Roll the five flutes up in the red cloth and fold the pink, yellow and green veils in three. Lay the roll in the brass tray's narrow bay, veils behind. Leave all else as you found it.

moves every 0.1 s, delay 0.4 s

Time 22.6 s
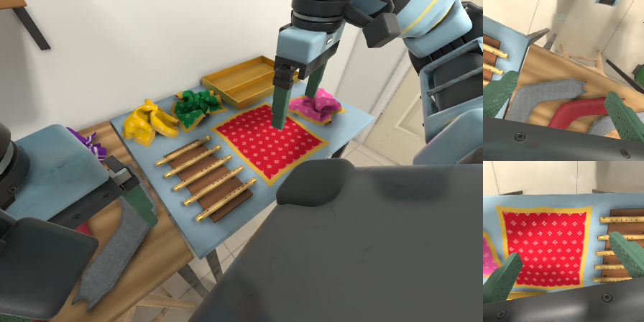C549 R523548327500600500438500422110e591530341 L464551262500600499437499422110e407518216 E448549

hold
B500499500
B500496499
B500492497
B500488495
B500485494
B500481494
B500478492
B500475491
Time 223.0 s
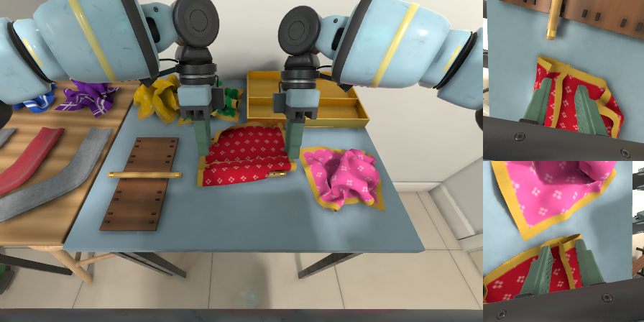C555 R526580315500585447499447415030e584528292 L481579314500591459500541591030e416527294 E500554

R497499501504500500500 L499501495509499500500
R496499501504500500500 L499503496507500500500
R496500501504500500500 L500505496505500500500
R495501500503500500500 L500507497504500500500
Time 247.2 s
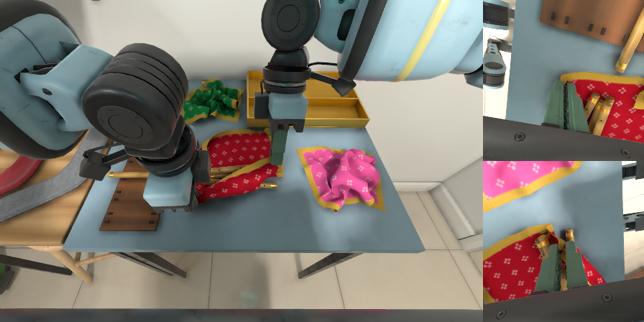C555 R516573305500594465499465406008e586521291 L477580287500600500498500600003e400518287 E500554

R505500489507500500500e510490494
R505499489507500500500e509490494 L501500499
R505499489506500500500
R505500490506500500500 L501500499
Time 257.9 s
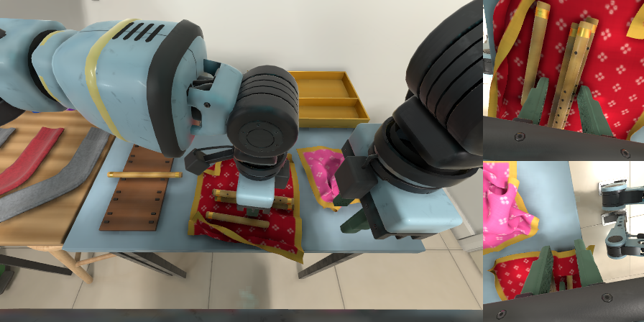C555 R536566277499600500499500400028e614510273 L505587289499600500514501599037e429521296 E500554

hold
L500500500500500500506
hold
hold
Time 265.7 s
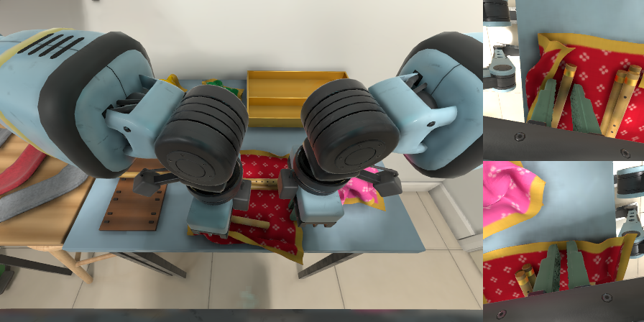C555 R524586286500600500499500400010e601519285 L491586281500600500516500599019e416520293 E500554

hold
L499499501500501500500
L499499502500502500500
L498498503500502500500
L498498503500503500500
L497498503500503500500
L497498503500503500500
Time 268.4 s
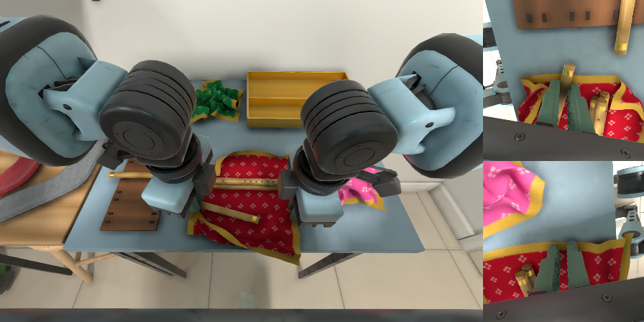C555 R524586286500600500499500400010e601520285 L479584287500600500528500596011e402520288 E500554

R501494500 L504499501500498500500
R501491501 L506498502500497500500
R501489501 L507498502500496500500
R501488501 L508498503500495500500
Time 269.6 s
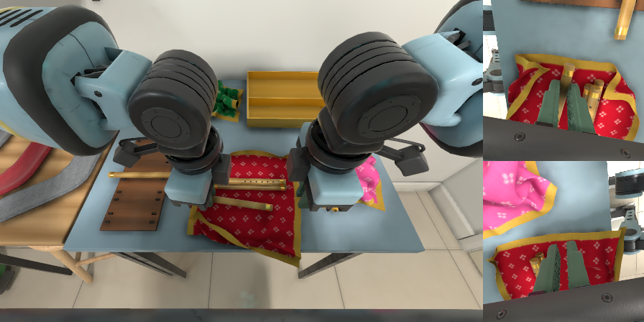C555 R526576288500600500499500400010e604515282 L485583289500600499516501599011e407520291 E500554

R513489519500500500508e507497494 L507502502500497500500
R511492519e505495495 L504502501
R510494520501500500515e503498497 L502503501
R509495520 L501505501
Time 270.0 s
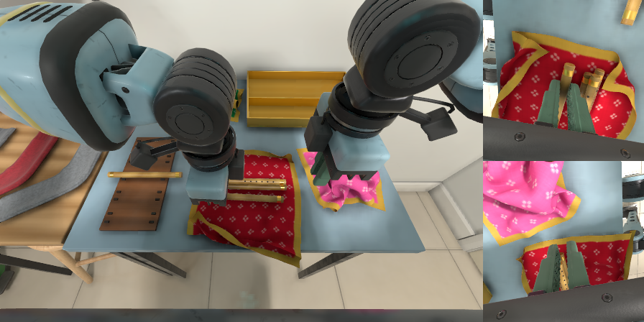C555 R532569295500600499499499400010e608514279 L490583291500600499506501600011e412518292 E500554

R508496520500500500508 L501505500
R507497517 L501505500
R505498513 L501504500
R503499507
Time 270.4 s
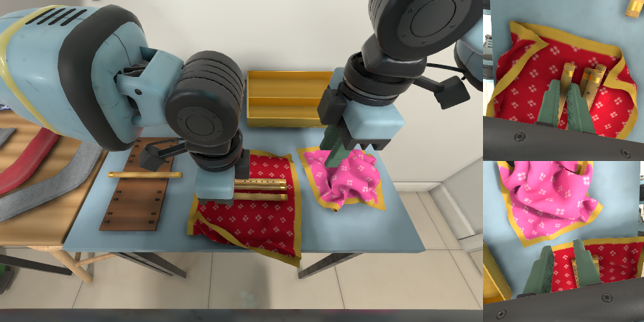C555 R537565304499600500499500400026e611512277 L491584291500600499504501600011e415519293 E500554

hold
hold
L500500500500499500510
L500500500500499500505
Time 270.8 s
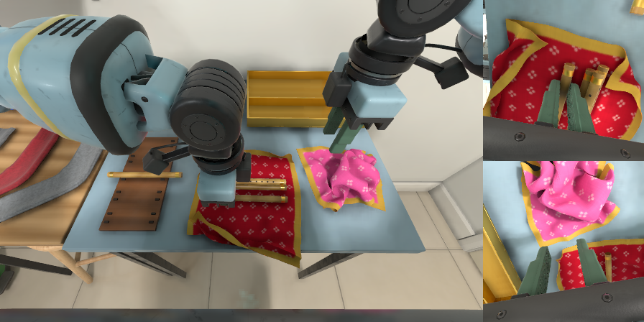C555 R540564310499600499499499400034e611513277 L492586291500600499504501600011e415520293 E500554

hold
hold
hold
hold
L499497500
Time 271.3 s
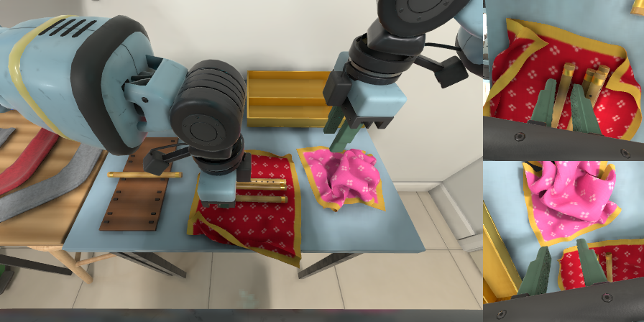C555 R540564310499600500499500400034e611513277 L492586291500600499504501600018e415520293 E500554

L499494500
L500491500
L500490500
L499489500
L498489500
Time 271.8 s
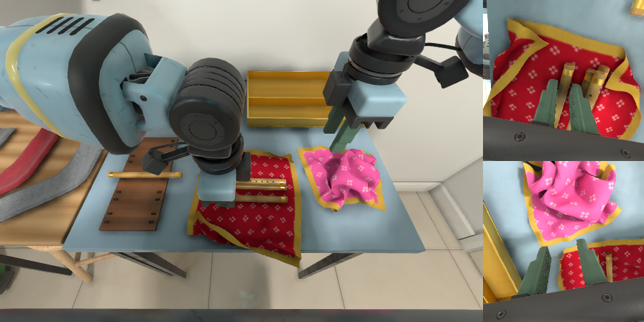C555 R540564310499600500499500400034e611513277 L492585291500600499504501600016e415520293 E500554

L494489502
L487489504
L475489507
L466489509500500500514e465494486
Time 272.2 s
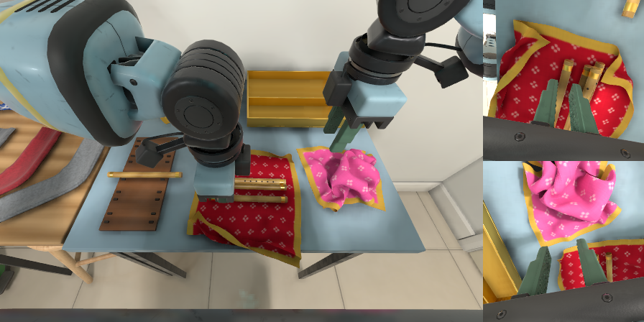C555 R540564310499600500499500400034e611513277 L491581291500600499504501600016e415518293 E500554

L460491511
L459494512
L459500512
L459504512501500500500
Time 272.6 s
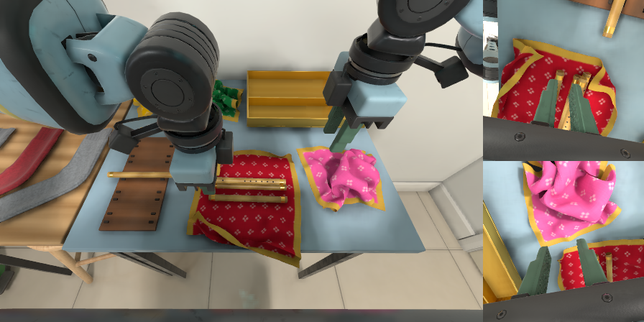C555 R540564310499600500499500400034e611513277 L483576293500600499504501600016e408516290 E500554

L459508512501499500500e467507478
L462510512e472506479
L471510510500498501500
L480510506
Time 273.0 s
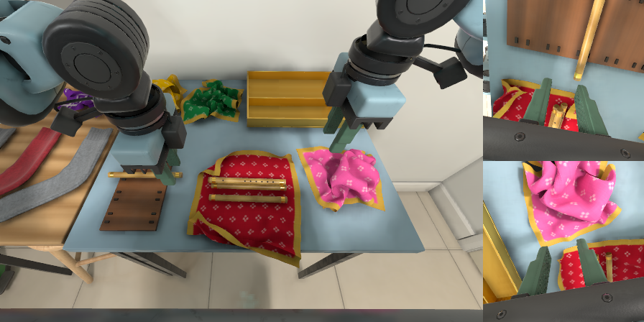C555 R540564311499600500499500400034e611513277 L464575299501600500504500600030e388518280 E500554

L490511502
L496510501
L499509500
L500507500
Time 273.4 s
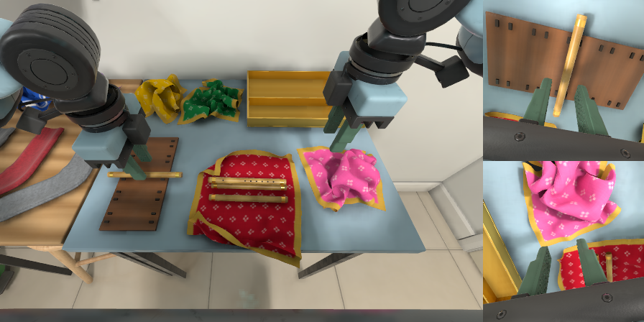C555 R540564310499600500499500400034e611513277 L452579303500600500502500600030e381520274 E500554

L500504500
hold
hold
L501502500
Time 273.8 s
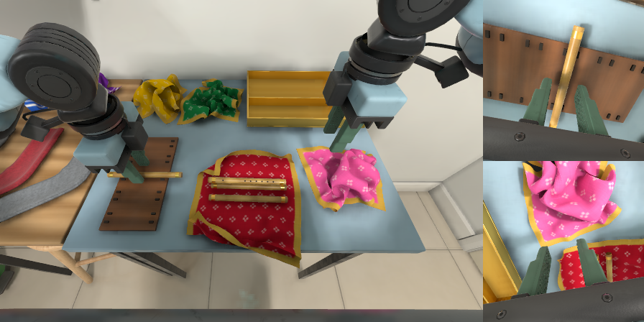C555 R540564310499600500499500400034e611513277 L449583303500600500502500600030e379523273 E500554

L501503500
L502504500
L502504500
hold
hold
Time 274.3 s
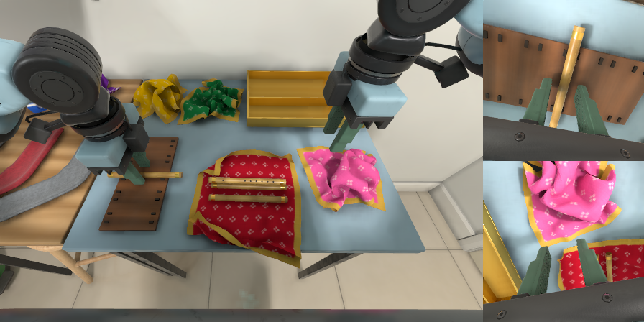C555 R540564310499600500499500400034e611513277 L450584303500600500501500600030e379523273 E500554

hold
L500500500501500500478
hold
hold
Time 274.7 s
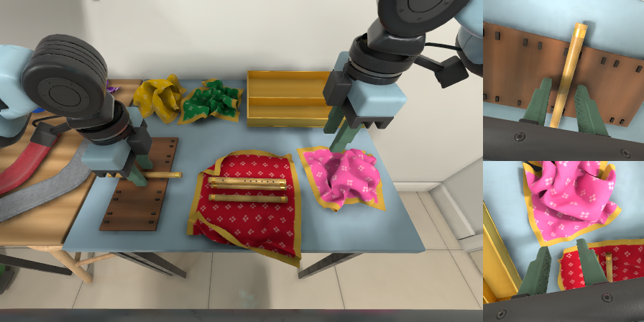C555 R540564310499600500499500400034e611513277 L450585303500600500501500600030e379524274 E500554

hold
hold
hold
hold
hold
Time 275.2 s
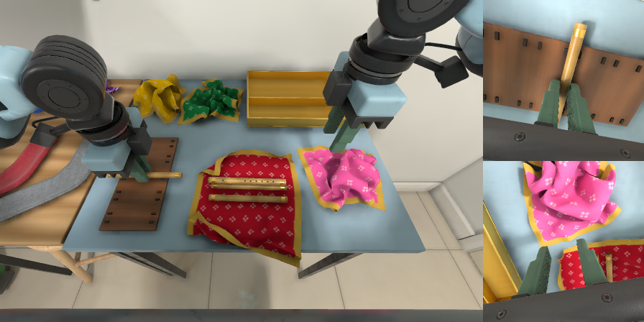C555 R540564310499600500499500400034e611513277 L450585303500600501501499600011e379524274 E500554

L500493500
L501487500
L502484501
L503485500
L509487497
L518489493e512490509
L529491488499500500500e521488515
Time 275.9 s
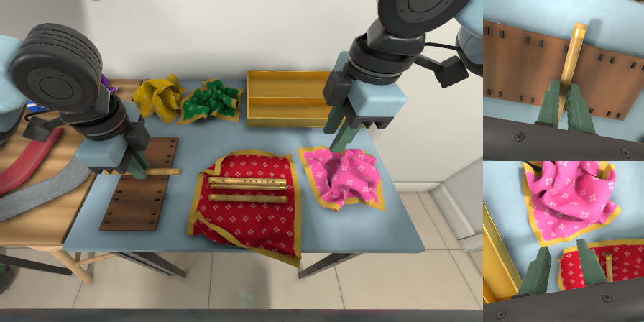C555 R540564310499600500499500400034e611513277 L450582303500600501501499600011e379523273 E500554

L538493484e527489520
L543494482e532491521
L545496482e536493522
L544498483e539493520
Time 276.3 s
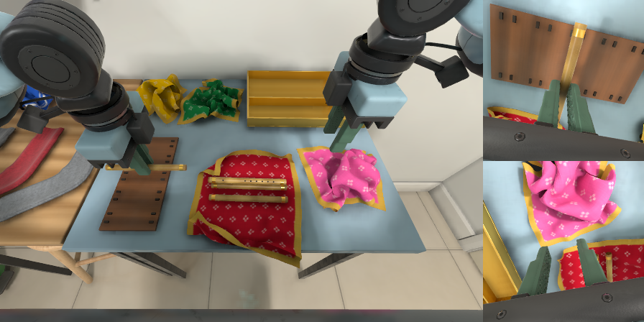C555 R540564310499600500499500400034e611513277 L458576301500600500501500600011e385518277 E500554

L543501484e538495518
L544504485500501499500e541498517
L545506485499502499500e544500515
L541508486e541501512
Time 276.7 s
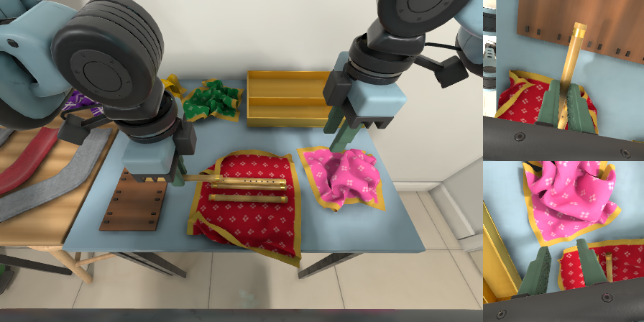C555 R540564311499600500499500400034e611513277 L475574294500600500501500600011e396515284 E500554

L534509489
L522509493
L511509497500501500500
L505510499
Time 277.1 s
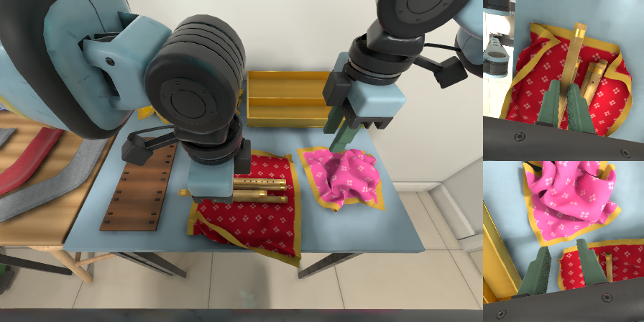C555 R540564311500600500499500400034e611513277 L494576287500600500503500600011e414514292 E500554

L502511500
L501512500500500499500
L501512500
L500509500
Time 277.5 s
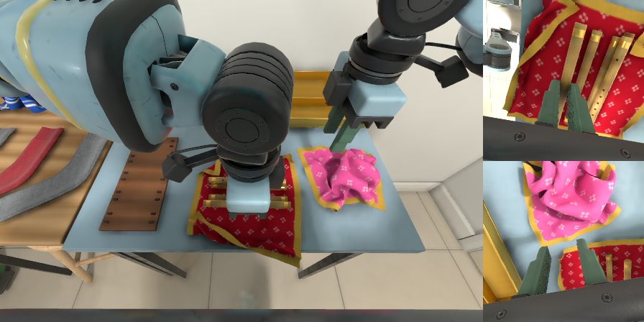C555 R540564310499600500499500400034e611513277 L502580285500600500504500600011e425515294 E500554

L500506500
L501503501
L501501502
L501500504
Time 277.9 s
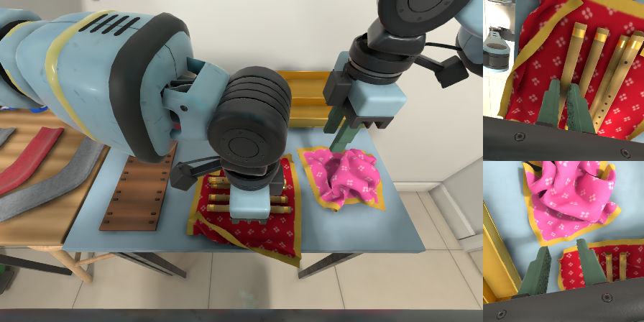C555 R540564310499600500499500400034e611513277 L502585284501600499504501600011e426518295 E500554

L500499505
L500499505
L500500505
L500500505
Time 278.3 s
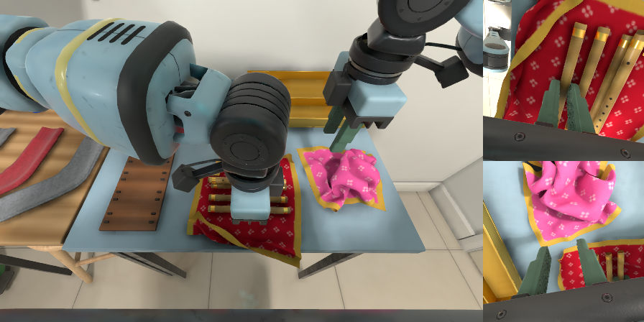C555 R540564310499600500499500400034e611513277 L503586285501600499504501600011e426520295 E500554

L499500505
L500500504
L500500502
L500498500
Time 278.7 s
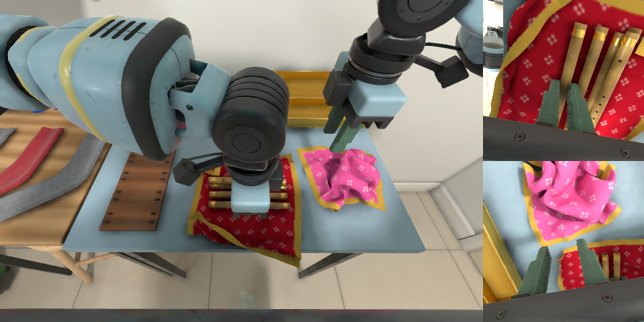C555 R540564310499600500499500400034e611513277 L503586287501600499504501600011e426520295 E500554

L500496500
L500493500
L500491500e499493499
Re500498500 L500492499e500492499
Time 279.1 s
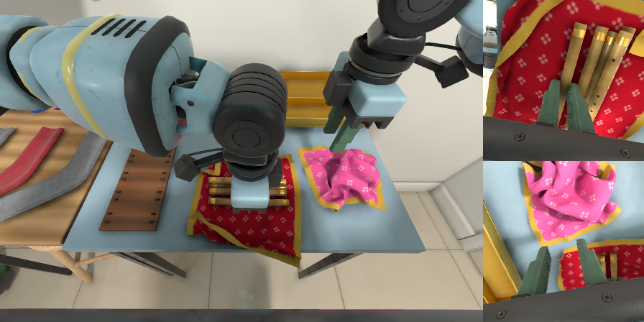C555 R540564310499600500499500400034e611513277 L503586288501600499504501600011e426520295 E500554

L500494499
L500496499
hold
hold
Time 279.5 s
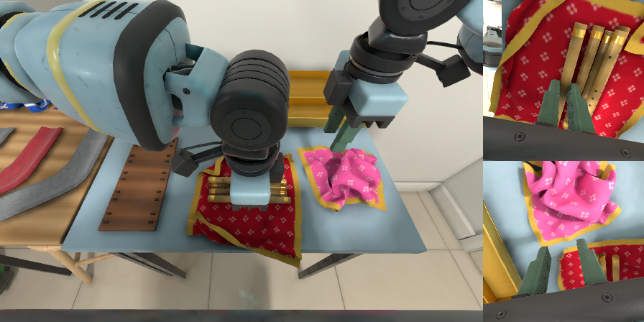C555 R540563310499600500499500400034e611513277 L503582288501600500504500600011e426518295 E500554

hold
L500498502504500500500
L500496503509500500500
L500494503513500500500
L500494504515500500500
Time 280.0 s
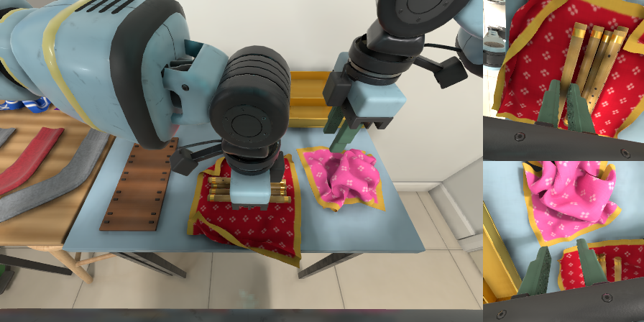C555 R540564311499600500499500400034e611513277 L503582288501600499504501600011e426517295 E500554

L500495505515499501500
L500496505514499501500
L500496505513500500500
L500497505511500500500
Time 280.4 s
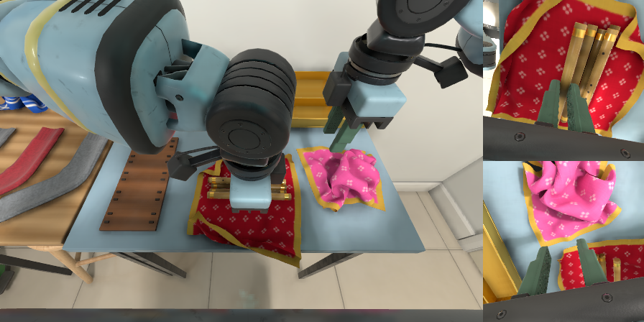C555 R540564311499600500499500400034e611513277 L503580289501599511504489599011e426514294 E500554

L500499506507500500500e504493498
L500502506505500500500e503496499
L500505506504500500500e502499500
L500507506503500500500
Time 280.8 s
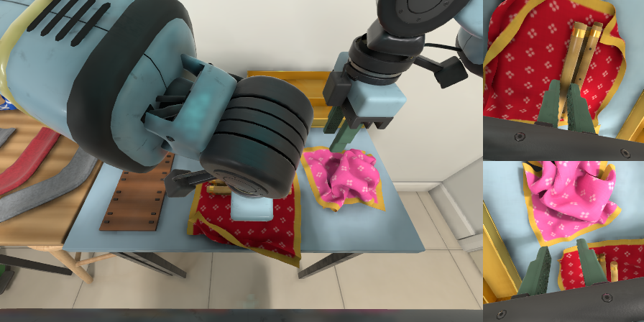C555 R540564311499600500499500400034e611513277 L503578291500595532503468595011e429509293 E500554

L500507505502500500500
L500505504
L500504502
L500504502
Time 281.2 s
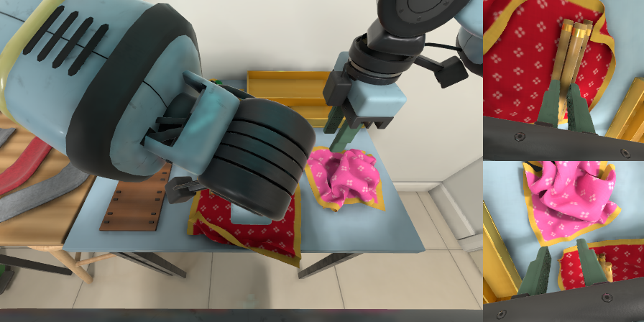C555 R540564311499600500499500400034e611513277 L503579294500592540503460591011e431507292 E500554

L500503501
L500502501
L500502500
hold
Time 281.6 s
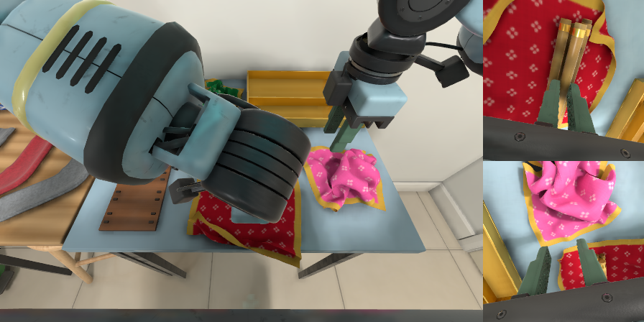C555 R540564310499600500499500400034e611513277 L503581296500591542503458591011e431508293 E500554

L500501500
hold
hold
hold
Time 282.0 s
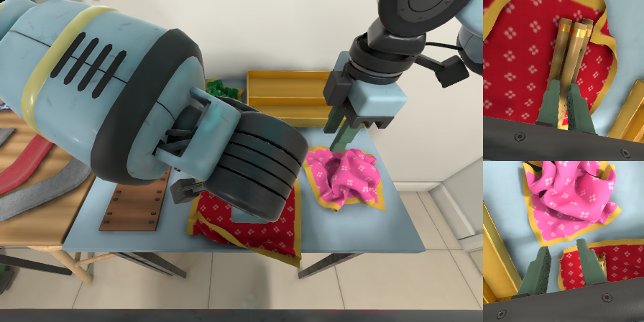C555 R540564310499600500499500400034e611513277 L503582296500591542503458591011e431509293 E500554

L500500500500500500505
hold
hold
hold
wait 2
